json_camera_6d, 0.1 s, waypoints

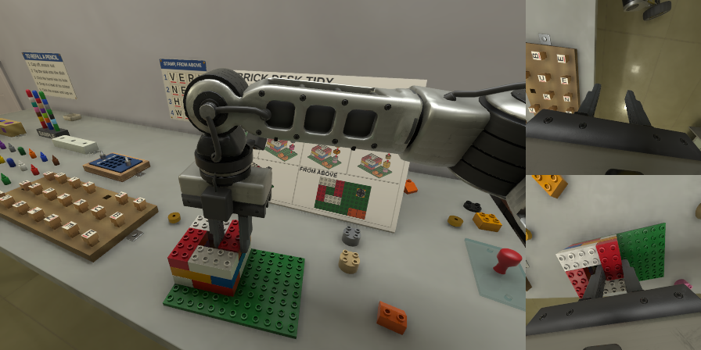R -47 100 364, 0 86 50, 97 11 -19, 30. L -379 79 288, 0 87 50, -50 43 -75, 44. Base. Head 0 30. Camera 335, 0 -87 -50
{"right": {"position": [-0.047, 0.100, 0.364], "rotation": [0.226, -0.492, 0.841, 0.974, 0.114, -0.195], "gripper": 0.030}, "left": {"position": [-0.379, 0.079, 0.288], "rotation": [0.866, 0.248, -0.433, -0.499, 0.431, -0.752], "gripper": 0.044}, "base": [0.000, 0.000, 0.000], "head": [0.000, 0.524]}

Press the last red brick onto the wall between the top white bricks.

{"right": {"position": [-0.047, 0.116, 0.372], "rotation": [0.226, -0.471, 0.853, 0.974, 0.111, -0.197], "gripper": 0.000}, "left": {"position": [-0.380, 0.080, 0.288], "rotation": [0.863, 0.250, -0.439, -0.505, 0.430, -0.748], "gripper": 0.045}, "base": [0.000, 0.000, 0.001], "head": [-0.018, 0.516]}
